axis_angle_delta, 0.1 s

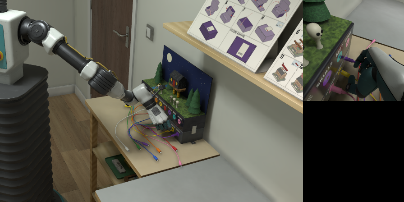R 193 -744 53, 29 -33 -90, -75 -66 0, 12, tips 18 28 106, 18 65 108, 6 44 74, -10 40 66, -22 40 59. Base. Camera -1419 -956 1067, 87 16 -47, 23 -97 8

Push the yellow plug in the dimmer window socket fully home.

position: 0.5 -0.5 -0.8; rotation: -0.32 -0.37 -0.87 2.6; thumb: 0.0 0.0 0.0; index: 0.0 0.1 0.0; middle: 0.0 0.0 -0.1; ring: 0.0 0.0 0.0; little: 0.0 0.0 0.0
base: 0.0 0.0 0.0
